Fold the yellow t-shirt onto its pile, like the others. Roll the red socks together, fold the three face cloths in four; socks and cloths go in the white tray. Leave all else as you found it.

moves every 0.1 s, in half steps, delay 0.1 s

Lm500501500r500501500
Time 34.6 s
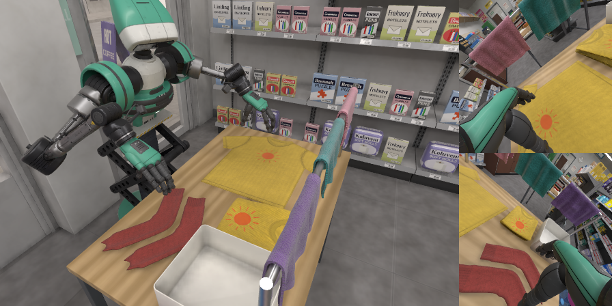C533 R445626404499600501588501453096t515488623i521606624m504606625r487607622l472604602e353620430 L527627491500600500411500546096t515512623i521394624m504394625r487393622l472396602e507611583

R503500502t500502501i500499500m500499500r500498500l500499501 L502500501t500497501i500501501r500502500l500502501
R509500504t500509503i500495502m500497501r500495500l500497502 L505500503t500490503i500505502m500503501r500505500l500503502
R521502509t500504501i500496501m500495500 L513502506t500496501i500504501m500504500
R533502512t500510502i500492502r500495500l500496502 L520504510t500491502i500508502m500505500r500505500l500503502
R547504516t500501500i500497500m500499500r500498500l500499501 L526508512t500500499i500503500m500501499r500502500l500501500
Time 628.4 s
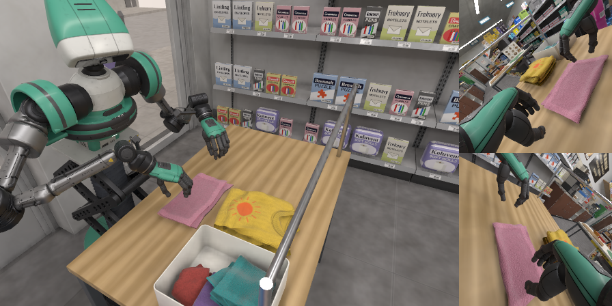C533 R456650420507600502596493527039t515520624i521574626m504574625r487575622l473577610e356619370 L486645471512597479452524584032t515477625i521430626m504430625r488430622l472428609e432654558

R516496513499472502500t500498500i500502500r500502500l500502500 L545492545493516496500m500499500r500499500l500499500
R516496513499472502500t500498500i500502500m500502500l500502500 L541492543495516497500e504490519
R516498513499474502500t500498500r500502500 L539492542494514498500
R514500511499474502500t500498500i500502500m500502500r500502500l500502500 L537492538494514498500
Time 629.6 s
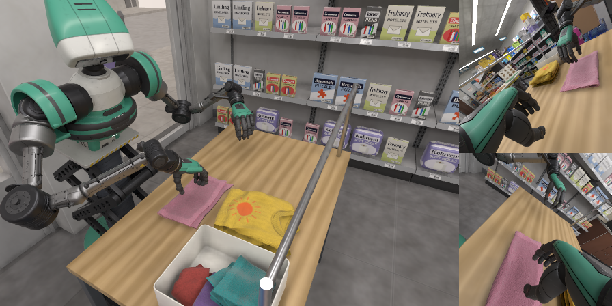C533 R465651428502600503564496577052t515513624i521580626m504581626r487581622l473583610e375622375 L511639495508592463480538590032t515477625i521430626m504429625r488429622l472427609e440646567

R513506513499478502500t500498500i500502500m500502500r500502500 L534494532496512500500
R511504512498480499500t500498500i500502500m500502500r500502500l500502500 L530494527496508500500
R508504510498482499500t500498500i500502500m500502500r500502500 L524494522498506499500
R506504506500488500500t500498500i500502500m500502500r500502500l500502500 L515498517498504499500
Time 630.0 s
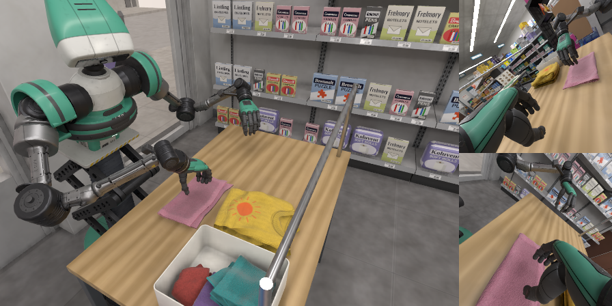C533 R468652431502600502551497586056t514511624i521582626m504583626r487583622l473585610e381623377 L518638501506591459487542590032t515477625i521430626m504429625r488429622l472427609e445643567

R505502503500492500500 L510498511500504500500
hold
L502498501
hold
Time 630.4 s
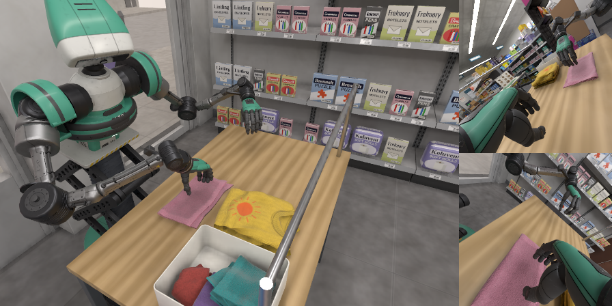C533 R469653431501600502547497588059t514510624i521584626m504584625r487585622l473587610e384623378 L520638503505591458489542590032t515477625i521430626m504429625r488429622l472427609e447642567

hold
R497502501
R497506501
R497510501
R499514502
R497518501500498500500
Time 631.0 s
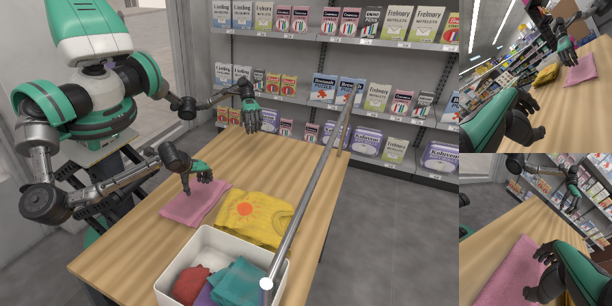C533 R469654431502600502547497588059t514510624i521584626m504584625r487585622l473587610e383623378 L520638503505591458489542590032t515477625i521430626m504429625r488429622l472427609e447641567

R497522501
R496524502500498500500
R496524502500498500500
R494524501
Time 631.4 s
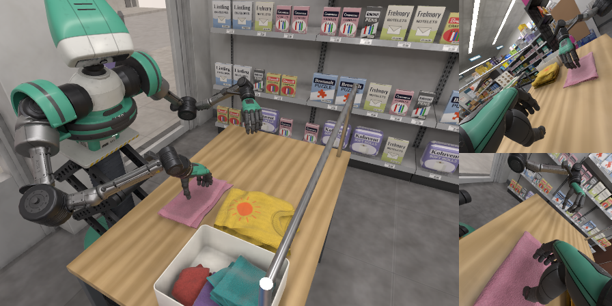C533 R468658431501600502546497589059t514510624i521584626m504584625r487585622l473587610e382625379 L520638503505591458489542590032t515477625i521430626m504429625r488429622l472427609e447641567

R496522500500498500500
R497520501
R499516502500498500500
R499512502e499498497
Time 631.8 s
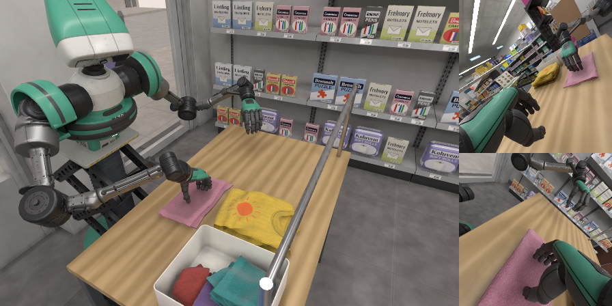C533 R467663432501600502545497589059t514510624i521584626m504584625r487585622l473587610e381626380 L520638503505591458489542590032t515477625i521430626m504429625r488429622l472427609e447641567

R498508499
R498504499t501500500
hold
Rt501499500
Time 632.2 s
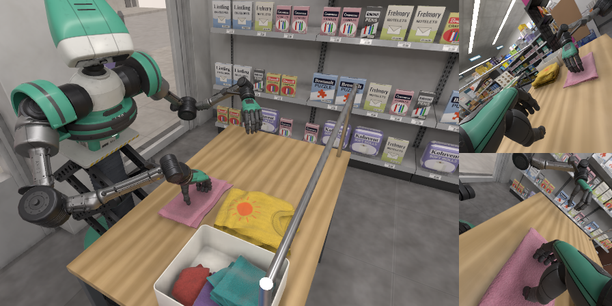C533 R467664432501600502544497590059t515510624i521584625m504585625r487585622l473587610e381626379 L520638503505591458489542590032t515477625i521430626m504429625r488429622l472427609e447642567

Ri500500499
hold
Rt501502500m500499500r500496500l500496500
Rt501507500i500497501m500498500r500494500l500494500
Rt501511499i500495500m500497499
Rt501509499
Rt500509500i500495500m500496500r500497500l499498500
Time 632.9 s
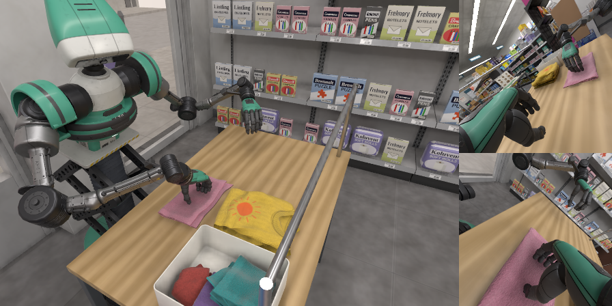C533 R467664432501600502544497590051t515516624i521582625m504583625r487579622l473581610e381626379 L520638503505591458489542590032t515477625i521430626m504429625r488429622l472427609e447642567

Rt500505500m500496500r500496500l499496500
Rt500503500r500497500l500497500
Rt500498500i500499500m500499500r500501500l500501500
Rt500494501i500501500m500501501r500504500l500504500
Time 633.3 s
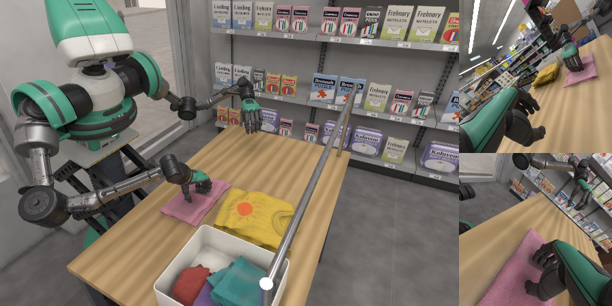C533 R467664432501600502544497590043t515521624i521579625m504579625r487576622l472578610e381626379 L520638503505591458489542590032t515477625i521430626m504429625r488429622l472427609e447642567

Rt500493501r500505500l500504500
Rt500493501i500502500
Rt500494500m500501500
R500502500t500495500
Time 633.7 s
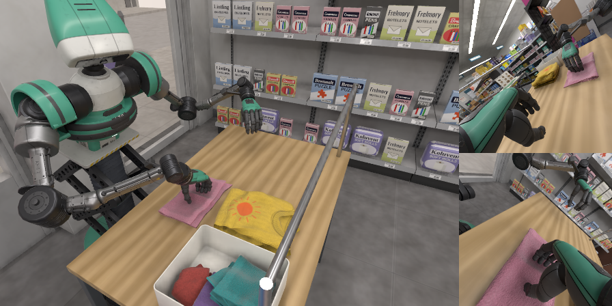C533 R467664432501600502544497590049t515515625i521579625m504580625r487581622l473582610e381626379 L520638503505591458489542590032t515477625i521430626m504429625r488429622l472427609e447642567

Rt500495500
Rt500500499i500499500m500499500r500498500l500499500
Rt500504500i500498500r500495500l500497500
Rt500511499i500495500m500498500r500494500l500494500
Rt501516498i500493499m500496499
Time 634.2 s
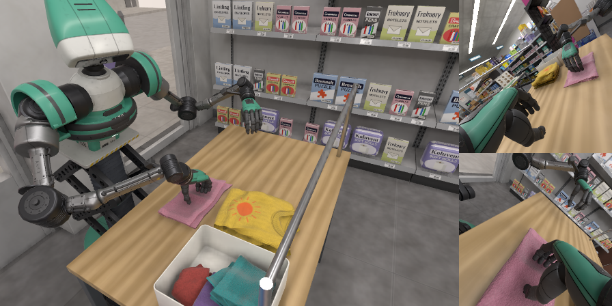C533 R467664432501600502544498590050t515514624i521579625m504580625r487578622l473580610e381626379 L520638503505591458489542590032t515477625i521430626m504429625r488429622l472427609e447642567

Rt501518497i500491499m500495499r500497500l500496500
Rt501511498m500495499r500496500l500496500
Rt500505500i500495500m500496500r500495500l500496500
Rt500499501m500497500r500495500l500495500
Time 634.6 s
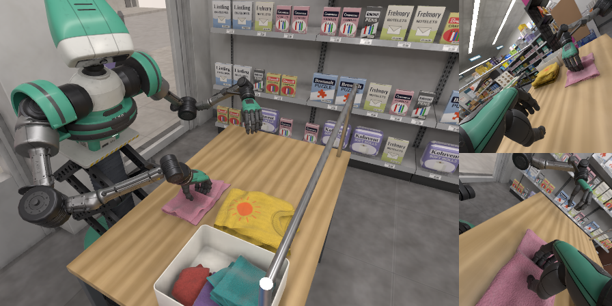C533 R467664432501600502544497590027t516531622i521571625m504574624r487573622l473574610e381626379 L520638503505591458489542590032t515477625i521430626m504429625r488429622l472427609e447642567

Rt500498501i500499500l500497500
Rt500495501i500501500m500500501r500501500l500501500
Rt499493501m500500501r500503500l500503500
R498500499501500498500t499492502i500502501l500503500
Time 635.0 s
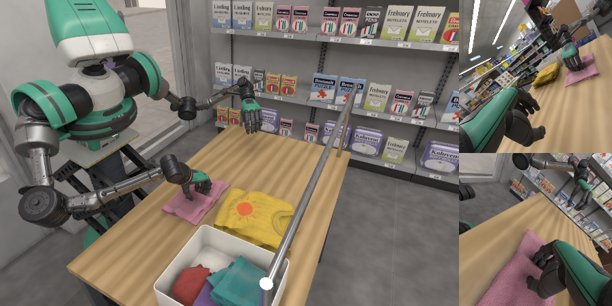C533 R467664432501600502544497590028t516528623i521570625m504573625r487570622l473572610e381626379 L520638503505591458489542590032t515477625i521430626m504429625r488429622l472427609e447642567

Rt499497501r500499500l500499500
Rt500504500i500499500r500496500l500496500
Rt501511498i500495499m500497499r500495500l500495500
R500502500502500501500t501517496i500491498m500495499
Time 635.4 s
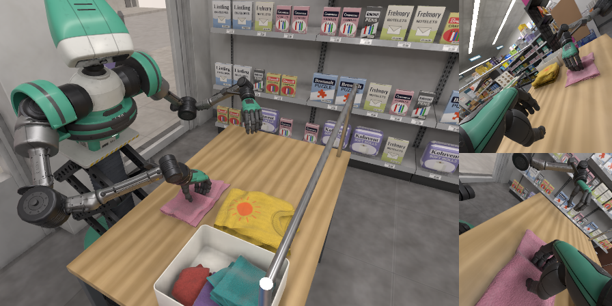C533 R467664432502600503544497590031t515526624i521571625m504573625r487569622l473571610e380626379 L520638503505591458489542590032t515477625i521430626m504429625r488429622l472427609e447642567

Rt501515496i500492498
Rt501511497i500493499m500496500r500498500l500498500
Ri500495499m500496499r500497500l500497500
Rt501506498
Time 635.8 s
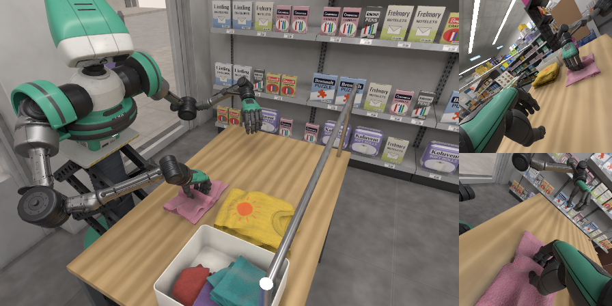C533 R467664432502600504544496590012t516539621i521564624m504568624r487566622l473568610e380626379 L520638503505591458489542590032t515477625i521430626m504429625r488429622l472427609e447642567

Ri499494499m500497499r500497500l500497500
Rt501506498
Rm500498500
Rt501507498i500494499m500498500r500499500l500499500
Rm500498500
Rm500497500r500498500l500499500
Rt501508498i500493498l499498500
hold
Rt501509497m500497499r500498500
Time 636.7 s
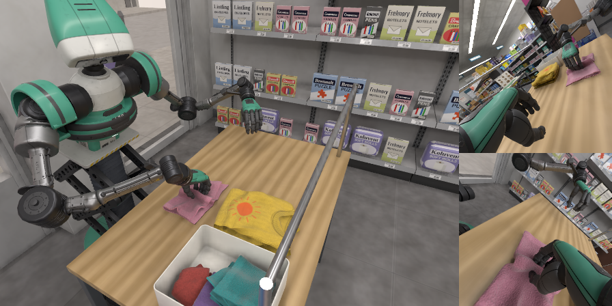C533 R467664432502600504544496590008t516540622i521563625m504564624r487561622l472563610e380626379 L520638503505591458489542590032t515477625i521430626m504429625r488429622l472427609e447642567

Ri500492498l500499500
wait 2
R498500499
R498496499l500499500
R500490500t501509497
R501484498
R500478500m500497500
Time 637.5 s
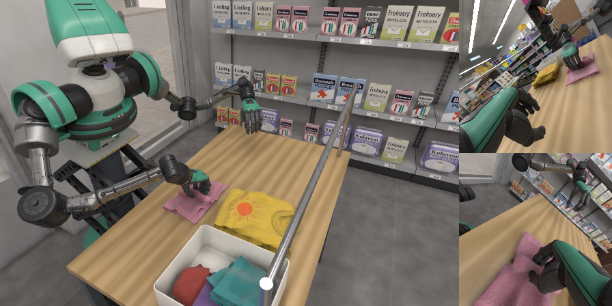C533 R467663432502600504544496590007t516540622i521562625m504563624r487560622l472561610e380626379 L520638503505591458489542590032t515477625i521430626m504429625r488429622l472427609e447642567

R500474500i499492498r500499500
R500472500t501509497
R501472498t501510497i499491498m500497499r500498500l500499500
R501472498
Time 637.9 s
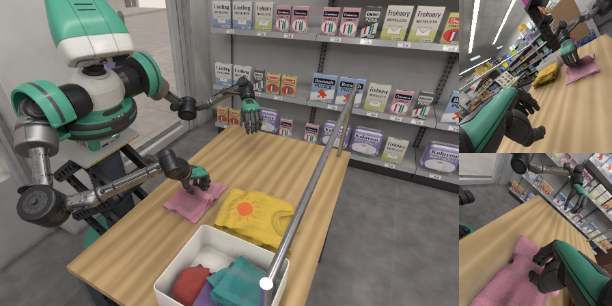C533 R467659432502600503544496590007t516540622i521562625m504563625r487559622l472561610e381625378 L520638503505591458489542590032t515477625i521430626m504429625r488429622l472427609e447642567

R500472500t501511496i500491497m500496499
R500472500r500499500l500499500
R501470498i500490497
R503464495
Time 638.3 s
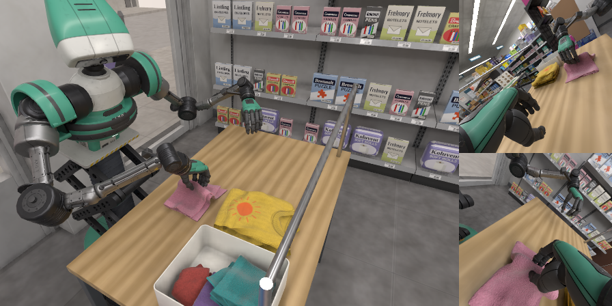C533 R467653431502600503544496590007t516540623i521562625m504562625r487558622l472560610e382623378 L520638503505591458489542590032t515477625i521430626m504429625r488429622l472427609e447642567

R502462494
R502460494t501512496l500499500
R502458494500502500500r500499500
R503456492m501496499
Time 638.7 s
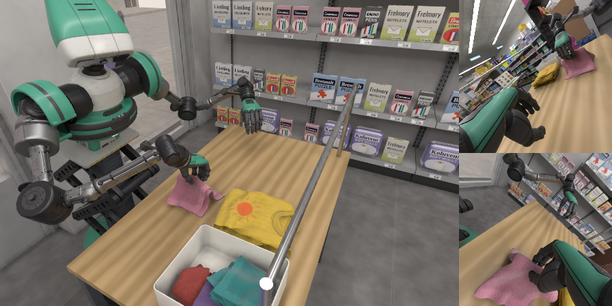C533 R468646430502600503544496590006t516540623i521561625m504562625r487557622l472559610e384620377 L520638503505591458489542590032t515477625i521430626m504429625r488429622l472427609e447642567

R503456492
R503458492500502500500m500495498
R503458492r500499500l500499500
R501460491500502500500t501512495
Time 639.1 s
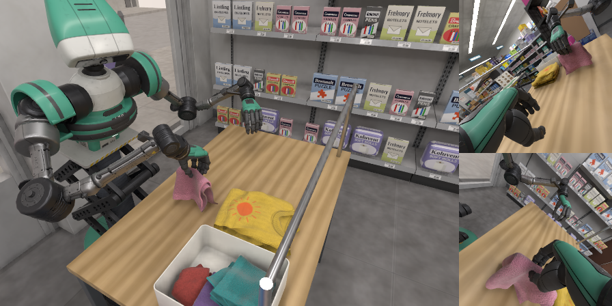C533 R468637429502600503546496589006t516540623i521562626m504562625r487557622l473558610e386617376 L520638503505591458489542590032t515477625i521430626m504429625r488429622l472427609e447642567

R501464491
R502470494
R502476494500502500500
R500482496i499490497
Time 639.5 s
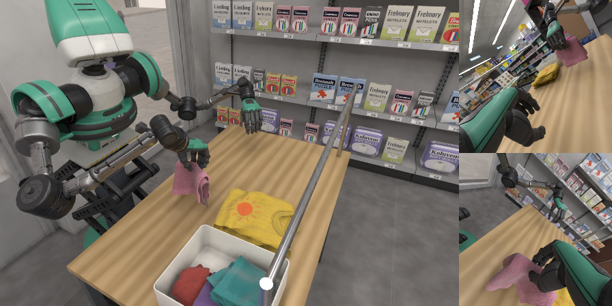C533 R469630427502600503546496589006t516540623i521562626m504561625r487556622l473557610e387614376 L520638503505591458489542590032t515477625i521430626m504429625r488429622l472427609e447642567

R500488496
hold
R500498500
hold
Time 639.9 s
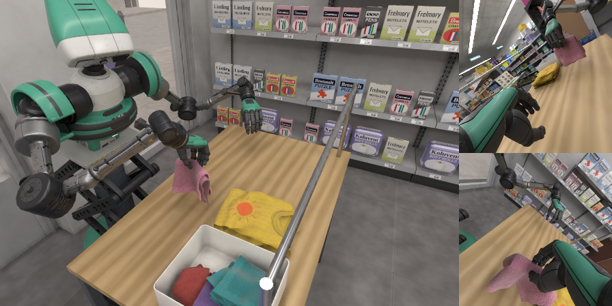C533 R469627426502600503547496588006t516540623i521561626m504561625r487556622l473557610e388613376 L520638503505591458489542590032t515477625i521430626m504429625r488429622l472427609e447642567

hold
hold
hold
hold
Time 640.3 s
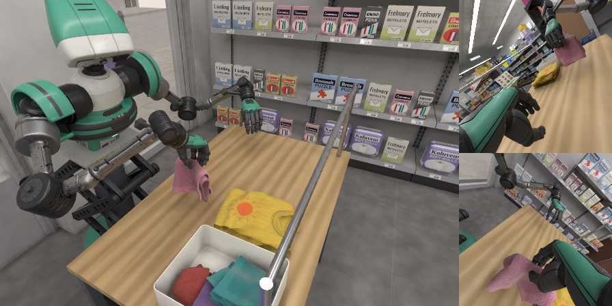C533 R469627426502600503547496588006t516540623i521561626m504561625r487556622l473557610e388613376 L520638503505591458489542590032t515477625i521430626m504429625r488429622l472427609e447642567

hold
hold
hold
hold
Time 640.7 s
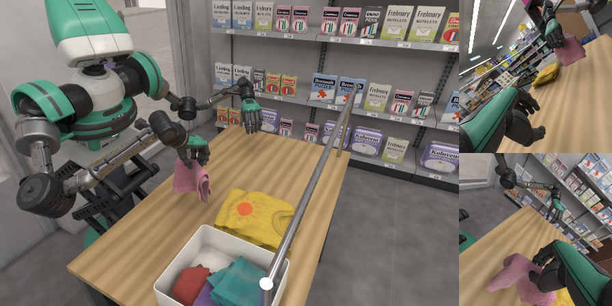C533 R469628426502600503547496588006t516540623i521561626m504561625r487556622l473557610e388613376 L520638503505591458489542590032t515477625i521430626m504429625r488429622l472427609e447642567

hold
hold
hold
hold
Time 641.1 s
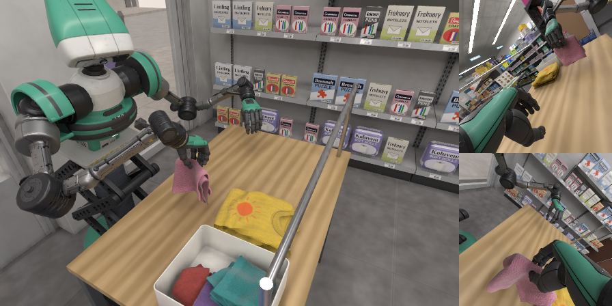C533 R469628426502600503547496588006t516540623i521561626m504561625r487556622l473557610e388613376 L520638503505591458489542590032t515477625i521430626m504429625r488429622l472427609e447642567

hold
hold
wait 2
R499496497500502500500
R500494493500504500500
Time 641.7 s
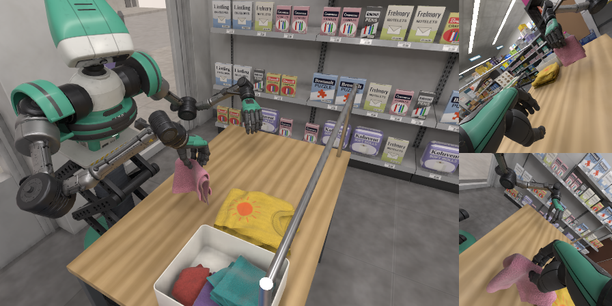C533 R469628426502600503547496588006t516540623i521561626m504561625r487556622l473557610e388613376 L520638503505591458489542590032t515477625i521430626m504429625r488429622l472427609e447642567

R500488486500510500500
R501484479500514500500
R501478472500518500500e484484487
R503476466500520500500
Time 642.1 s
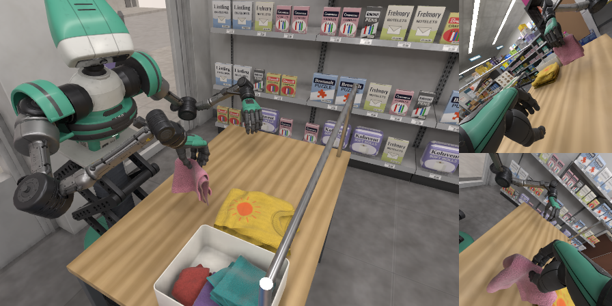C533 R469626424502600503552496585006t515540623i521561626m504561625r487556622l473557610e387612375 L520638503505591458489542590032t515477625i521430626m504429625r488429622l472427609e447642567

R503472462500524500500
R503470459500526500500
R503468454500528500500
R504470453500530500500
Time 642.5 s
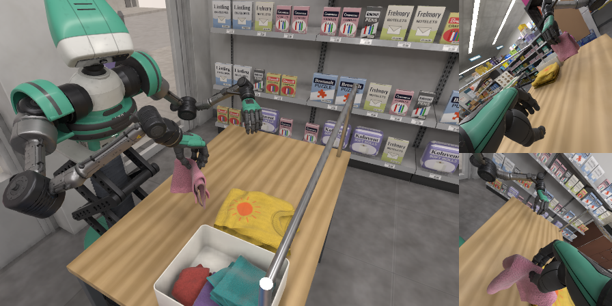C533 R470620416502600503565496576006t515540623i521561626m504561625r487556622l473557610e383609372 L520638503505591458489542590032t515477625i521430626m504429625r488429622l472427609e447641567

R505472451500532500500
R504472453498532499500
R506476454498530499500
R506478454500530500500
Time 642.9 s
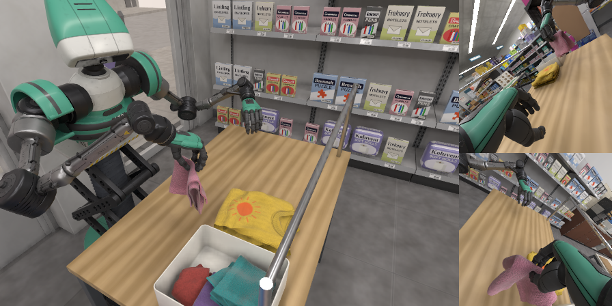C533 R471615406503600502580496560006t514540623i521561626m504561625r487556622l473557610e380606370 L520638503505591458489542590032t515477625i521430626m504429625r488429622l472427609e447641567

R508484455500528500500
R507488457500526500500
R510494459500526500500
R510496459499526502500
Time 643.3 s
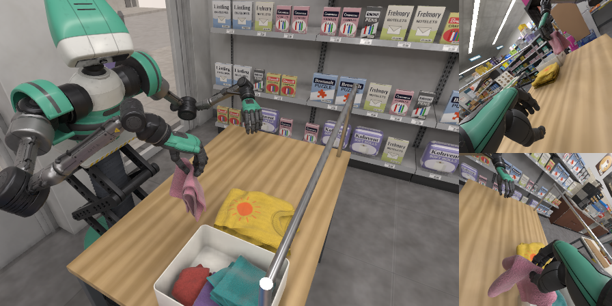C533 R473612397503600502590496543006t513540623i521561625m504561625r487556622l473557610e378604369 L520638503505591458489542590032t515477625i521430626m504429625r488429622l472427609e447641567

R511496457499526502500
R513496454499528502500
R516496453499530502500
R517498451499530502500
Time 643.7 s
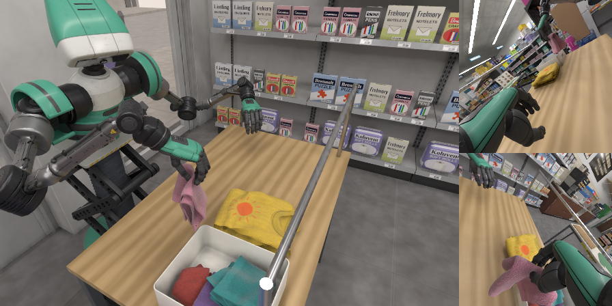C533 R475611388502600501597498525006t513540623i521560625m504561625r487556622l473557610e378602368 L520638503505591458489542590032t515477625i521430626m504429625r488429622l472427609e447641567

R518498450499530502500
R519496448499530502500
R519496448499532502500
R518498450499532502500
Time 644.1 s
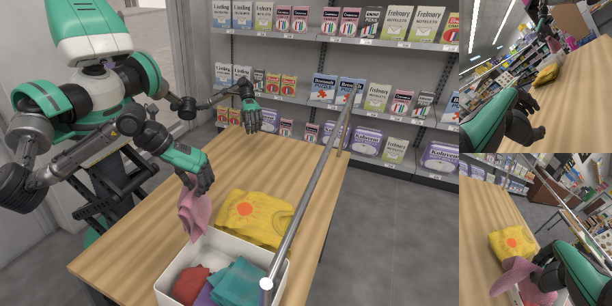C533 R479611378501600500600499504006t513540623i521560625m504561625r487556622l473557610e380601369 L520638503505591458489542590032t515477625i521430626m504429625r488429622l472427609e447641567

R520498451499530502500
R520498451499528502500e515484503
R519498453500528500500
R518496454500528500500
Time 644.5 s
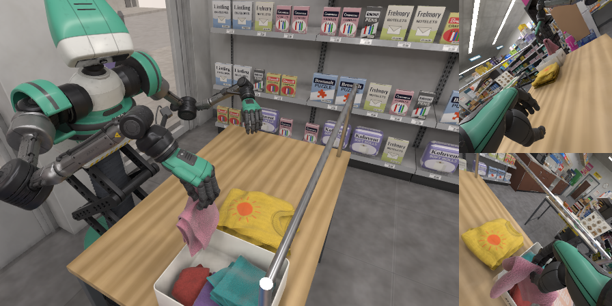C533 R483610368499600500599501483006t512540623i521560625m504561625r487556622l473557610e383598370 L520638503505591458489542590032t515477625i521430626m504429625r488429622l472427609e447642567

R518496457501526503500
R516498460501524503500
R516498465499520502500
R512500470500518500500
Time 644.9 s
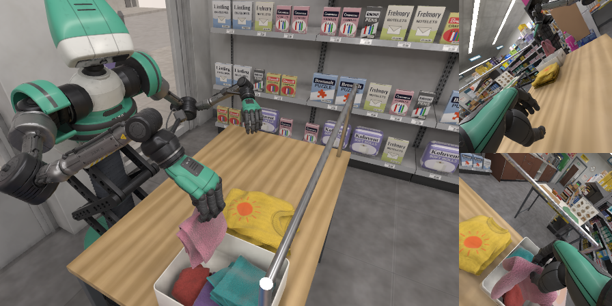C533 R486610359498600501594503465006t512540623i521560625m504561625r487556622l473557610e387596371 L520638503505591458489542590032t515477625i521430626m504429625r488429622l472427609e447642567

R511498476500516500500
R509498479500512500500
R507498485499508502500
R504498491500506500500
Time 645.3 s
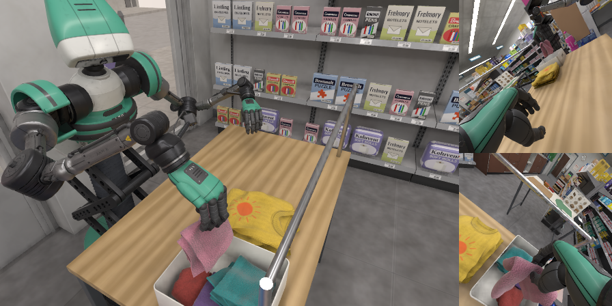C533 R488610353497600502589503455006t512540623i521560625m504561625r487556622l473557610e391594372 L520638503505591458489542590032t515477625i521430626m504429625r488429622l472427609e447642567

R500498496
hold
hold
hold
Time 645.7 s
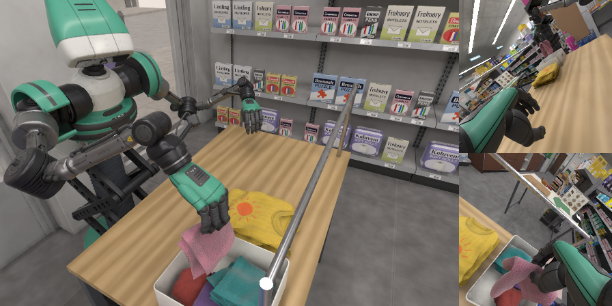C533 R489610352497600502588503453006t512540623i521560625m504561625r487556622l473557610e391594373 L520638503505591458489542590032t515477625i521430626m504429625r488429622l472427609e447642567

hold
hold
hold
R500500500
